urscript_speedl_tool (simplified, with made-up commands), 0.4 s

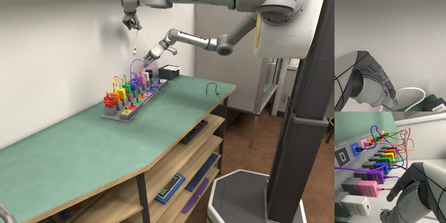R -151 395 1368, -71 69 16, -29 -7 -96, 10, tips 15 32 134, 17 70 136, 7 47 80, -11 44 71. L -178 175 1347, 39 82 42, 74 0 -67, 0, tips 19 -48 124, 19 -59 125, 7 -48 68, -11 -47 60. Base. Camera 1373, -2 48 88, 100 4 0

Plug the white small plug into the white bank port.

right: speedl(in_tool([-0.003, -0.001, -0.018, -0.10, -0.22, -0.01]), a=5)
right: rq_move(230)
right: set_thumb([0.000, 0.000, 0.000])
right: set_index([0.000, 0.000, 0.000])
right: set_middle([0.000, 0.000, 0.000])
right: set_ring([0.000, 0.000, 0.000])
left: speedl(in_tool([0.008, 0.000, -0.010, 0.00, 0.00, 0.00]), a=5)
left: rq_move(255)
left: set_thumb([0.000, 0.000, 0.000])
left: set_index([0.000, 0.000, 0.000])
left: set_middle([0.000, 0.000, 0.000])
left: set_ring([0.000, 0.000, 0.000])
set_base([0.000, 0.000, 0.000])
